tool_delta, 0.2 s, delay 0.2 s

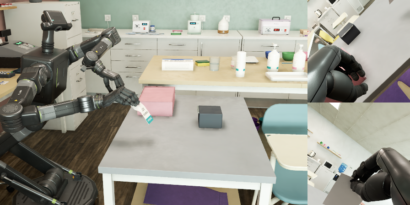R -79 477 1389, 89 44 -11, 43 -90 -5, 0, tips 17 42 124, 24 51 126, 5 52 125, -11 46 120, -28 49 110. L -202 525 1680, 24 97 -9, -89 26 36, 12, tips 15 -34 124, 21 -61 125, 4 -61 125, -13 -61 121, -28 -64 110. Base. Camera 651, 0 32 95, 100 1 0

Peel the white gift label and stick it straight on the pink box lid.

R501501500500500500500t498519492i496485493m500492496r500500500l500501500 L499500500500500500501t500500500i501499500m500500500r500500500l501499500 B472497457
